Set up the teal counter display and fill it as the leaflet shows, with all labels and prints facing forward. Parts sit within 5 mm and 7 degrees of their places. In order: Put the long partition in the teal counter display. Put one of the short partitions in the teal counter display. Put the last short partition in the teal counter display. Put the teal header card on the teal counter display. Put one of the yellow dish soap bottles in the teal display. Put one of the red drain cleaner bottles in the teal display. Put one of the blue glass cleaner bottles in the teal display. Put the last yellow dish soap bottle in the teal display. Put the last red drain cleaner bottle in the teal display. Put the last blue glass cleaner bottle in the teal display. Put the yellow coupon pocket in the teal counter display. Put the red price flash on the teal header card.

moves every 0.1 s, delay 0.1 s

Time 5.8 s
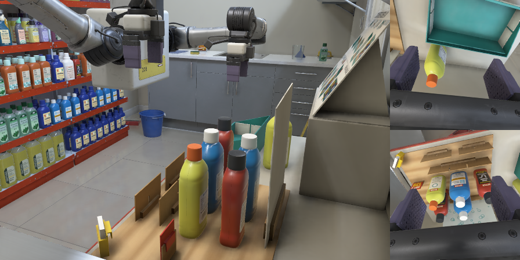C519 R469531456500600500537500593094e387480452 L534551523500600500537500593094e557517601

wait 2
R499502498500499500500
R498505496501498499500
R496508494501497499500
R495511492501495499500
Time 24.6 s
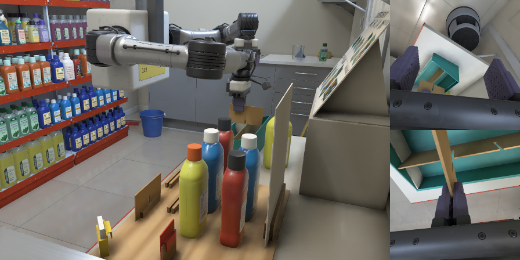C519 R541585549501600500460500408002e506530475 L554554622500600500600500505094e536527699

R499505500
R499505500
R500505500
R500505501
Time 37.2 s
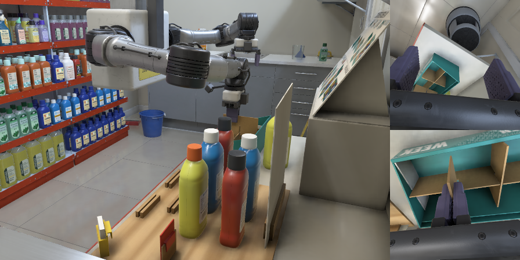C519 R533590531500600499540501592002e495533460 L554554622500600500600500505094e536527699

R500505500
R500505500
R500505500
R500505500
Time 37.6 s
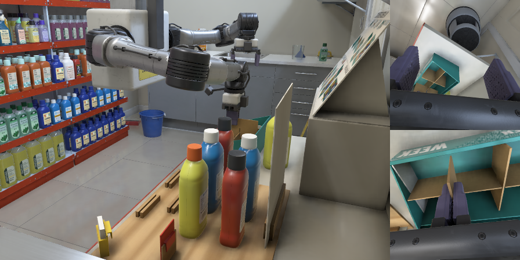C519 R533593531500600500540501592002e495534460 L554554622500600500600500505094e536527699

R500505500
R500506500
R500506500
R500505500
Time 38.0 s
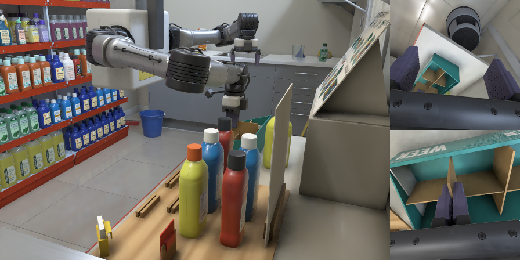C519 R533595531500600500540501592002e495536461 L554554622500600500600500505094e536527699

R500505500
R499505500
R499506500
R500504500
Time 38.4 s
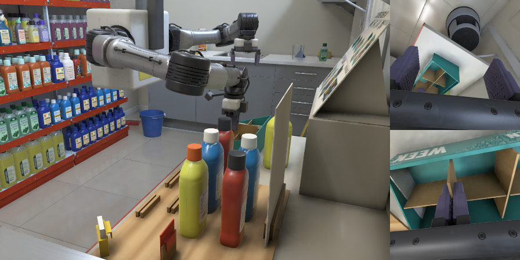C519 R533597531500600499540501592002e495537461 L554554622500600500600500505094e536527699

hold
hold
R500508500
R500516500e500506501
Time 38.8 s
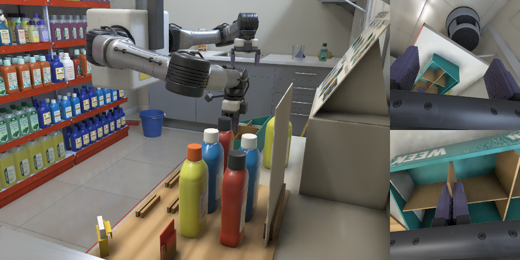C519 R533598531500600500540501592002e495537461 L554554622500600500600500505094e536527699

R500515500
R500509500
R500507500
R500505500500500500520
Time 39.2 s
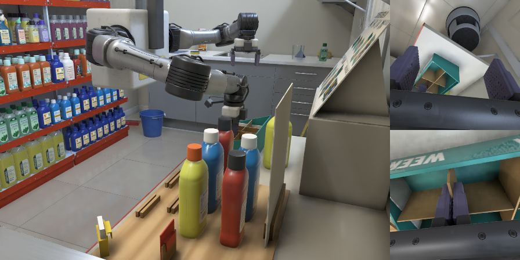C519 R533604531500600499540501592002e495540462 L554554622500600500600500505094e536527699

hold
hold
R500500500
hold
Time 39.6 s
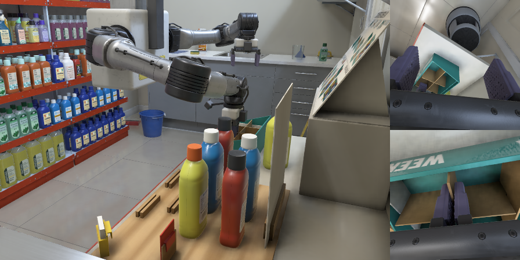C519 R533605531500600499540501592014e495541462 L554554622500600500600500505094e536527699

hold
R500498500
R500488500
R500477499500499501508
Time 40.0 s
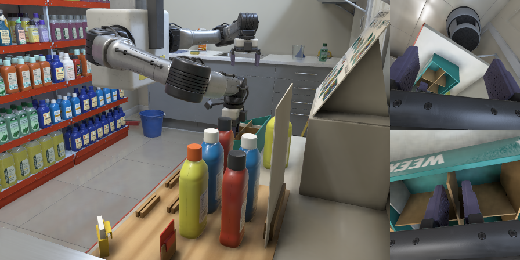C519 R533604531499600499540501592022e495540461 L554554622500600500600500505094e536527699

R501468491501496502500
R503464481501492503500
R504464467502486505500
R505466456502481507500
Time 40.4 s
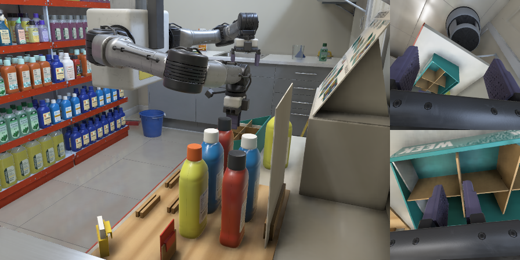C519 R534590526496600501532501595030e490531456 L554554622500600500600500505094e536527699

R506467451501479508500e480478482 Le500501500
R506467451501479508500e483479486
R506467451500479508500e485481489
R506467451499479508500e488482492
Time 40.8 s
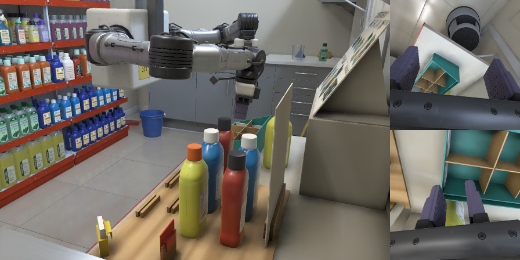C519 R536575505485599500501500600030e482523449 L554553622500600500600500505094e536527699

R506466450498478508500
R506465449498478508500e493474498
R506467450497479508500e494462502
R507466449496479508500e494455506
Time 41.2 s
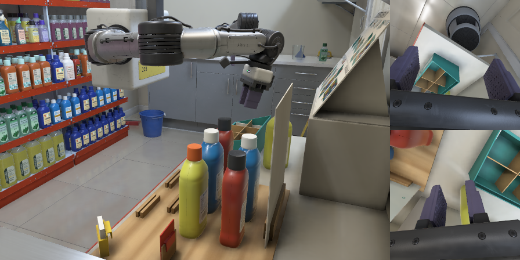C519 R539561483474596492469500595030e478511448 L554554622500600500600500505094e536527699

R507466449496478507500e496458509
R507466449495478507500e497466509
R507466449494478507500e498470510
R508467448494478506500e499477509
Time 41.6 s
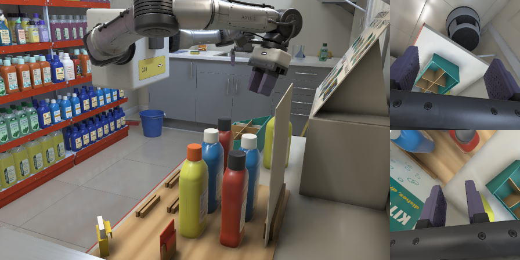C519 R541546461469592478441500581030e477496451 L554553622500600500600500505094e536527699

R509471445493477506500e499486506
R509476443492477506500e500494503
R510484445492477505500e500498501
R509491449492478504500e499499500
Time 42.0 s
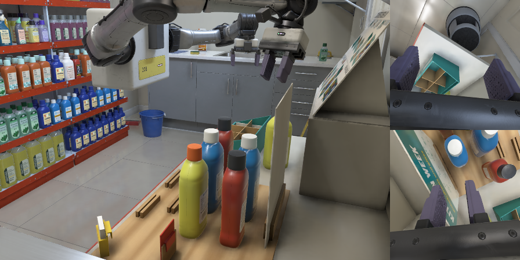C519 R545534437471587460418499557030e476492453 L554554622500600500600500505094e536527699

R507496461493483503500e498502498
R505498475494489501500e499505496
R504500487
R502501496499498500500
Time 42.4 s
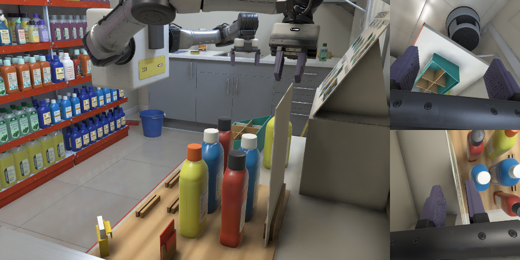C519 R547532423478582447407500538030e476494452 L554554622500600500600500505094e536527699

hold
hold
hold
hold
R500508500
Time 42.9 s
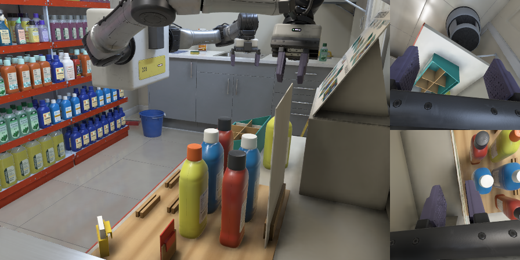C519 R548532422479582447407500537030e476494452 L554554622500600500600500505094e536527699

R500516500
R500521500
R500520500
R500520500
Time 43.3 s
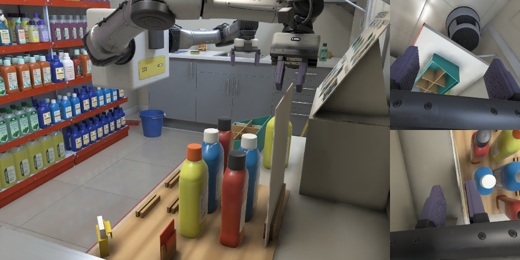C519 R548539422479582447407500537030e476497450 L554554622500600500600500505094e536527699

R500516501499500499470
R500509501
R500503500500500500500
hold
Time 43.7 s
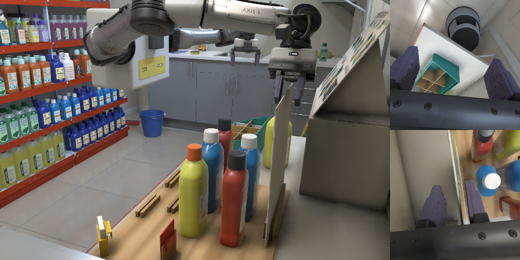C519 R548545423479582446407501537026e476499449 L554554622500600500600500505094e536527699

hold
hold
hold
hold
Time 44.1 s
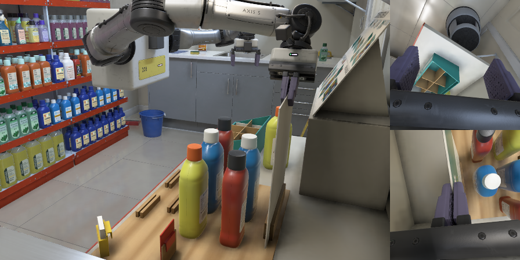C519 R548545422479582446407500537002e476499450 L554554622500600500600500505094e536527699

R500499500
R500491500
R500482500
R500476500
R501475501500498500500e499486505
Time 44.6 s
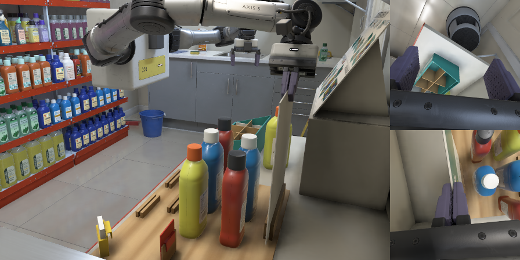C519 R548540423479582447407500537002e476497450 L554554622500600500600500505094e536527699

R501476508500492500500
R501478518500484500500
R499480527500478500500
R498481534500477500500
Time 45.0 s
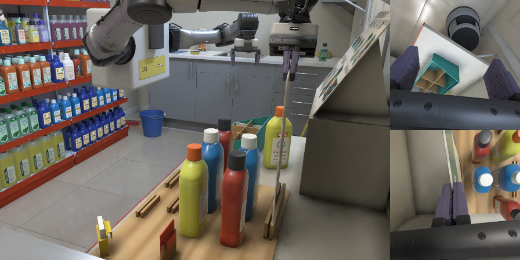C519 R548530428488582444402500521002e471491450 L554554622500600500600500505094e536527699

R495482540500479500500
R492484543500482500500e484486499
R491487544501486500500e489486502
R490490544501490500500
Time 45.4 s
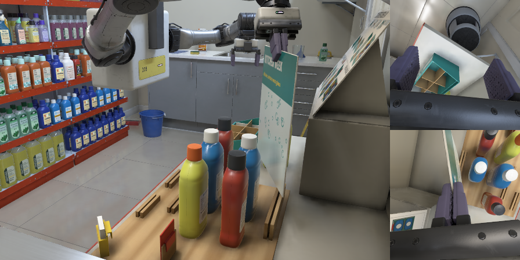C519 R545522445506581442400500491002e464485449 L554554622500600500600500505094e536527699

R490491546501493500500
R490491546500496500500
R490493546
R491494547e511486516
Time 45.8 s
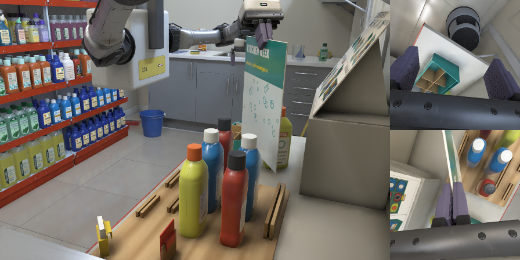C519 R541518465512581443402501481002e465480452 L554554622500600500600500505094e536527699

R494495547501502501500e512478523
R495496547501504501500e514474529
R498496547500506500500e518477531
R500497548500508500500e519476537
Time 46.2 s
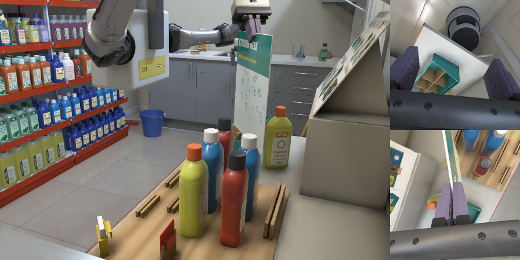C519 R538516485509582443401500485002e471471464 L554554622500600500600500505094e536527699

R504498547501510500500e522480541
R508499546500512500500e526488540
R513502545500514500500e530494542
R517503544500515500500e528492550
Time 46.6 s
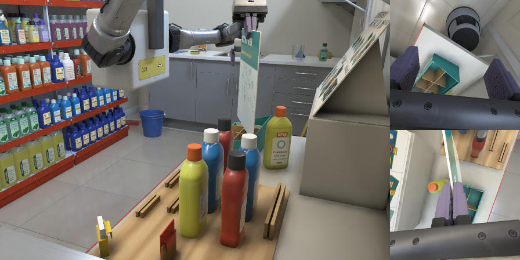C519 R540516506500582442400500501002e482464482 L554554622500600500600500505094e536527699

R522505541500517500500e529497552
R526506537500519500500e531508547
R527508531500518500500e531516540
R525508524500516500500e526519532
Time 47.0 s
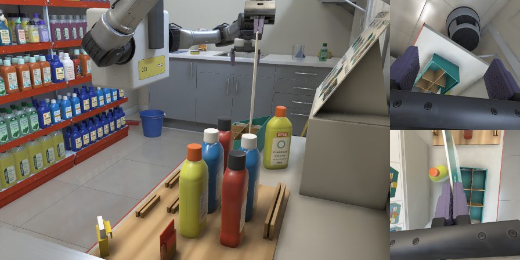C519 R550518523484582445404500528002e495467502 L554554622500600500600500505094e536527699

R516511514500510499500e517515519
R507514505500504499500e509510507
R501509500500501500500e503504501
R500503500
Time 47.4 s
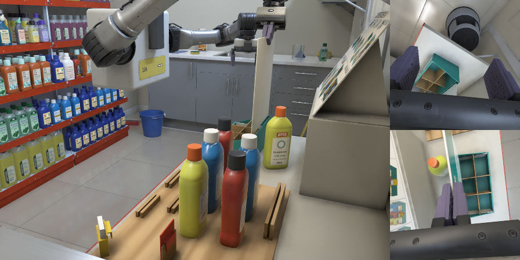C519 R556523528477582447408500540002e500472507 L554554622500600500600500505094e536527699

hold
hold
hold
R502500499
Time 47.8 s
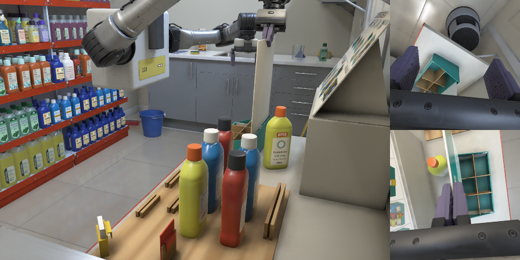C519 R556523528477582447408500540002e500472508 L554554622500600500600500505094e536527699

R504501498
R505502498
R504502499
R502504500
